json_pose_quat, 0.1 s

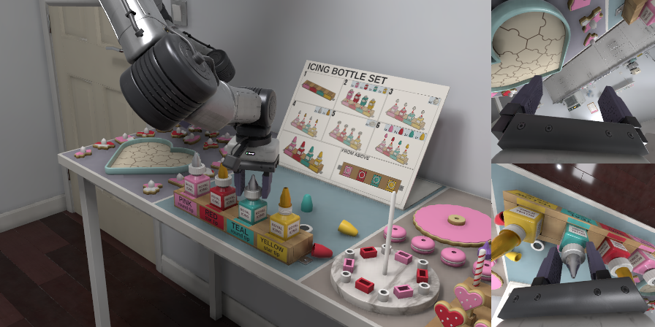R 318 -196 107, 0 0 -100, -98 18 0, 42. L 114 180 140, -50 -59 -64, 18 -79 59, 94. Base. Camera 363 -1196 570, -6 92 -38, 100 6 0
{"right": {"position": [0.318, -0.196, 0.107], "rotation": [0.003, -0.641, 0.768, 0.000], "gripper": 0.042}, "left": {"position": [0.114, 0.180, 0.140], "rotation": [0.325, 0.905, 0.003, -0.276], "gripper": 0.094}, "base": [0.000, 0.000, 0.000]}

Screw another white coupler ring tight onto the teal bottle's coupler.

{"right": {"position": [0.319, -0.196, 0.107], "rotation": [0.003, -0.640, 0.768, 0.000], "gripper": 0.030}}
